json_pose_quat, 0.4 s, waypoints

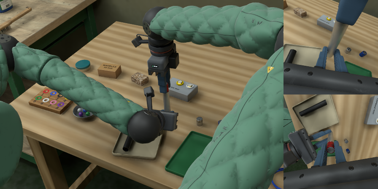R 750 109 191, 0 0 -100, 97 23 0, 19. L 742 106 90, 83 24 -50, 28 -96 1, 19. Camera -45 -472 900, 61 52 -60, 58 -81 -11
{"right": {"position": [0.750, 0.109, 0.191], "rotation": [0.001, 0.622, 0.783, -0.002], "gripper": 0.019}, "left": {"position": [0.742, 0.106, 0.090], "rotation": [0.068, -0.857, -0.123, -0.496], "gripper": 0.019}}

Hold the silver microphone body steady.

{"right": {"position": [0.751, 0.109, 0.191], "rotation": [-0.001, 0.622, 0.783, -0.001], "gripper": 0.034}, "left": {"position": [0.742, 0.106, 0.088], "rotation": [0.069, -0.858, -0.123, -0.495], "gripper": 0.000}}
